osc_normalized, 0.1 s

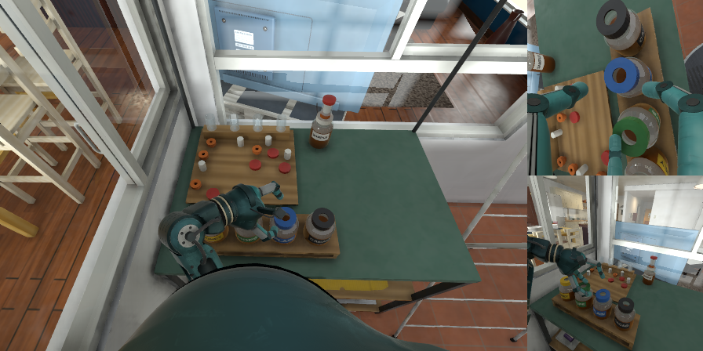R 385 -58 195, 25 -52 -81, -49 65 -57, 88, tips 0 -47 153, 41 23 153, -55 32 153. Base. Head -8 55. Camera 103 -8 760, 57 -8 -82, -14 -99 0

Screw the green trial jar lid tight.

[0.037, 0.064, -0.006, 0.035, -0.036, 0.086, 0.00, 0.000, 0.000, 0.000, 0.000, 0.000, 0.000, 0.006, -0.004, -0.003, 0.000, 0.000, 0.000, 0.000, 0.000]
